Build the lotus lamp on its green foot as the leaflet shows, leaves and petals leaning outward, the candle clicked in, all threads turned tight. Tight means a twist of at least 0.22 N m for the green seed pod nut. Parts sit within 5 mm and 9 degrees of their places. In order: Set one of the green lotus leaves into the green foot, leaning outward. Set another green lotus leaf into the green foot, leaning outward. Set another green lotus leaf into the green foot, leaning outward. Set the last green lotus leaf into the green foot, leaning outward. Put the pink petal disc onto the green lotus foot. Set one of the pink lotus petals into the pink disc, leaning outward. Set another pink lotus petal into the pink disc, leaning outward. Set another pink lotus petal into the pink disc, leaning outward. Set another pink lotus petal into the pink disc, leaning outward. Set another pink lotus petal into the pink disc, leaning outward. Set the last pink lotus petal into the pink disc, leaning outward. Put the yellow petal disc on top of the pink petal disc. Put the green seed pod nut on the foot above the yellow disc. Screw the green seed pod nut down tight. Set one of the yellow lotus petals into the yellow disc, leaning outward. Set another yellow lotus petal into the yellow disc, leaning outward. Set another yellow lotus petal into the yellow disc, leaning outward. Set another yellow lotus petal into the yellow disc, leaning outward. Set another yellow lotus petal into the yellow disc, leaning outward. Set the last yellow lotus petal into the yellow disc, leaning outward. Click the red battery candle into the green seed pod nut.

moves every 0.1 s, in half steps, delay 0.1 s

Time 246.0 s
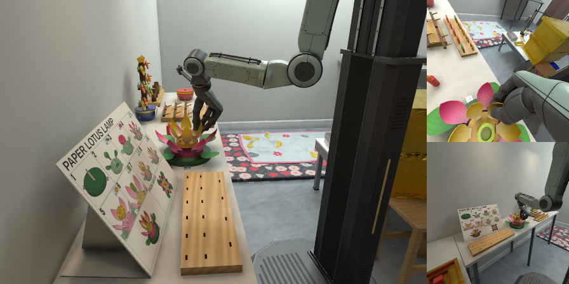C522 R489598535464593495575532558001t520545649i531565650m508565650r486551567e572538494

R500490500t500490500i500512500m500511500r500499506
R500482500t500489500i500512500m500512500r500499506
R501468502t500491500i500509500m500509500r500499506
R504454503t500495500m500506500r500499506
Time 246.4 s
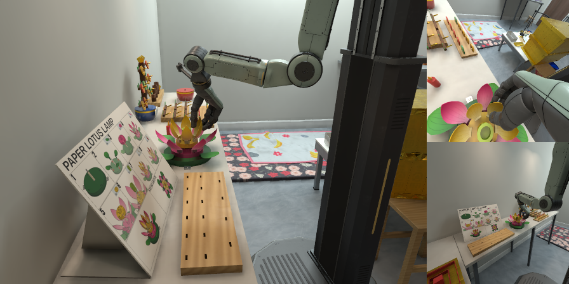C522 R489595535464593495575532558026t520533649i531578650m508578650r486550574e572538494

R504448503
R501448502
R497452506501494497500
R490460512501484497500
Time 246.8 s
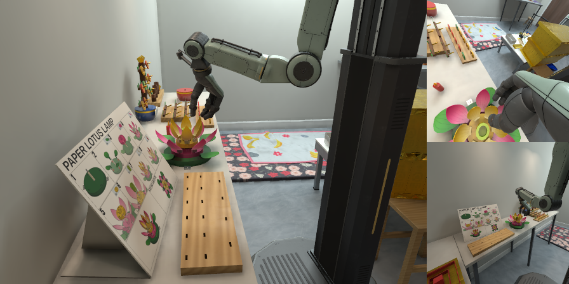C522 R490584536464593495575532558033t519530649i531582650m508582650r486549579e572537494

R476476522503468496500
R462490534505452493500
R455500542510440488500
R448508543511434487500
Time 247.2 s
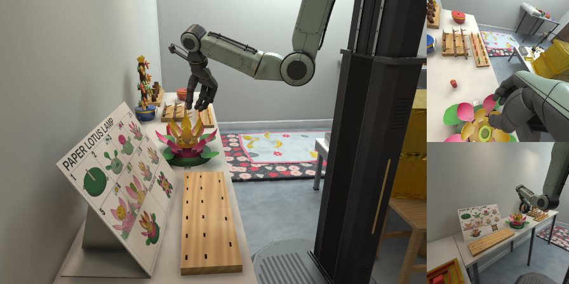C522 R484579541471595488557527578033t519530649i531582650m508582650r486549579e567537496

R447516544513432486500
R444520543514430484500
R442524544517428482500
R442526544521426480500
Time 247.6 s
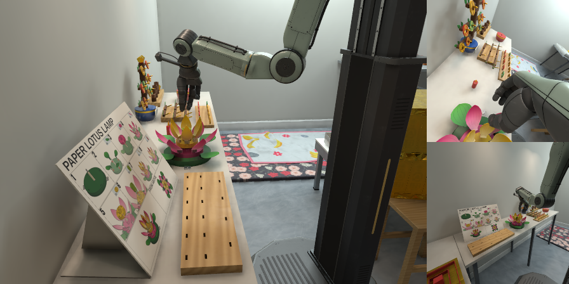C522 R473583551490599487511514598033t519530649i531582650m508582650r486549579e560536499

R441530543524426476500
R441534543524426473500
R438540542526424472500
R440546541528424472500
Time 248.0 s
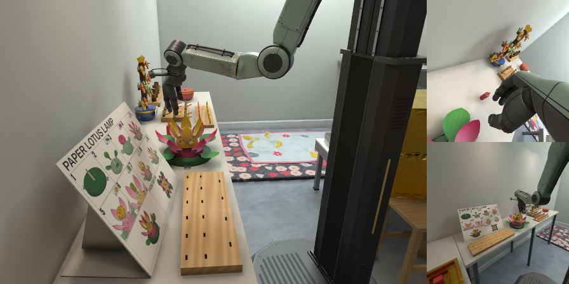C522 R461590562514599504458502591033t519530649i531582650m508582650r486549579e552533503

R447550537527432474500
R458550531523444479500
R476540522516462487500
R490526512509480495500
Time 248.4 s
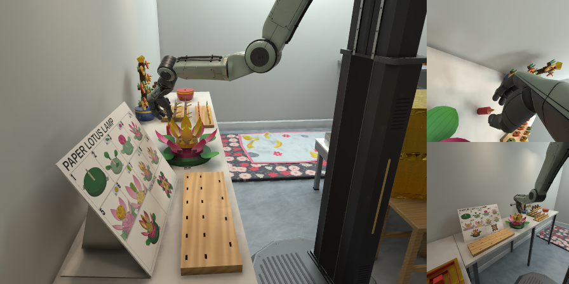C522 R451600571525592531421501562033t519530649i531582650m508582650r486549579e543529507

R497512504
R500504500
hold
hold
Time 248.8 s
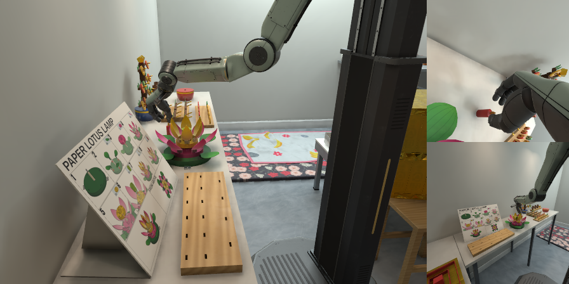C522 R450602572524591535418500557033t519530649i531582650m508582650r486549579e541528507

hold
R507528510t500504500i500495500m500496500
R515552519t500506500i500494500m500495500
R516556521i500494500m500495500
R511544517t500505500i500494500m500495500
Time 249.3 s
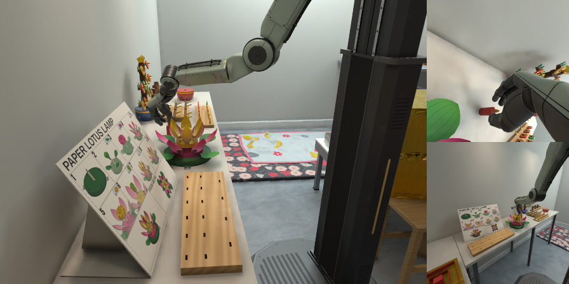C522 R452608574524591534418500558027t520533649i531578650m508579650r486549579e541528509

R507524510t500504500i500494500m500495500
Rt500504500i500494500m500495500
Rt500499500i500493500m500494500
Rt500503499i499497499m500498499
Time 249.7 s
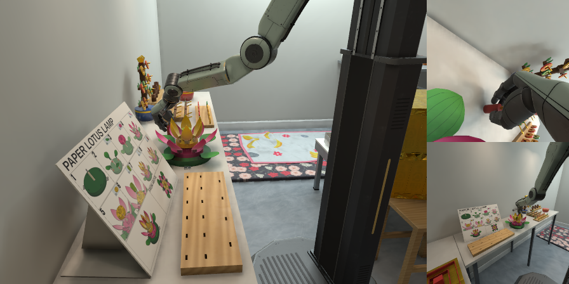C522 R453614576524591535418500558017t520537649i531572651m508574650r486549579e539527510

Rt501511497i498496498m500496498r500500498
Rt502520494i498495497m499495497r500500496
Rt502520494i499492497m499493497
Ri499490497m499492497r500500497
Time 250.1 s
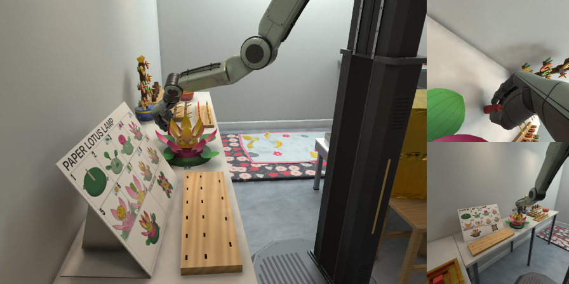C522 R453614576524591535418500558014t520538648i531571650m508572650r486549577e540527510

Rm500492496r500500497
Rr500500497
R500492500i498491497r500501497
R499480498r500501497
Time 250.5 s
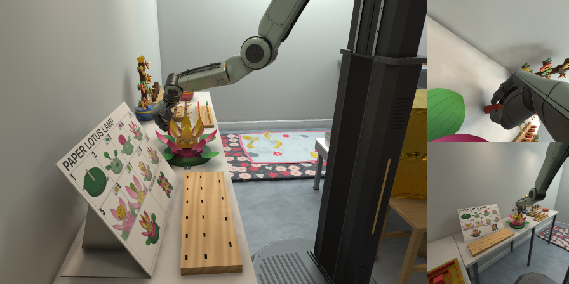C522 R454614576524591535418500557013t520539648i531570650m508572650r486549573e540527510

R500460496
R501442488r500501497
R504430473
R506422456
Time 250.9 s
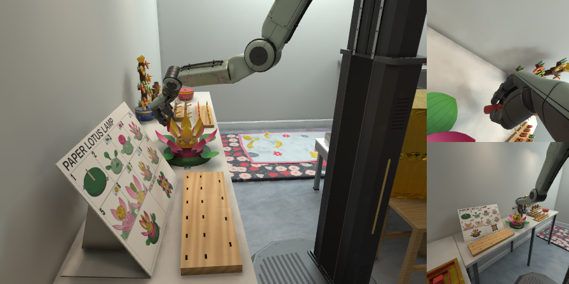C522 R453606575524591535418499557013t519539648i531570650m508572650r486550570e543529508

R511420440r500501498
R516424428501500497500
R523434420
R532442415
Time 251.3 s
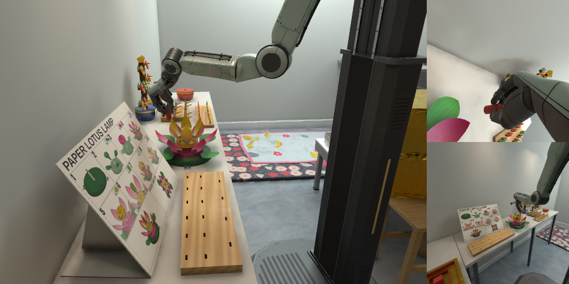C522 R456589563523591535418499557013t519539648i531570650m508572650r486551567e551533502

R541454410
R549466408
R557484411
R562502417
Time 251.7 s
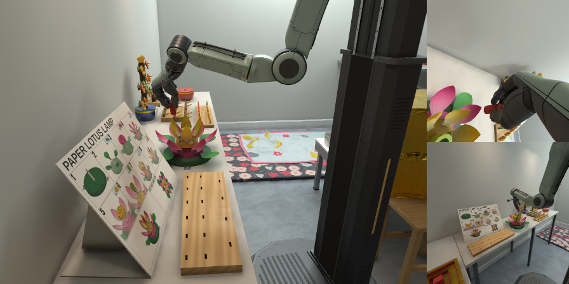C522 R464578543523591535418499557013t519539648i531570650m508572650r486552567e562536495

R558522431
R547534448
R529534469
R512524489
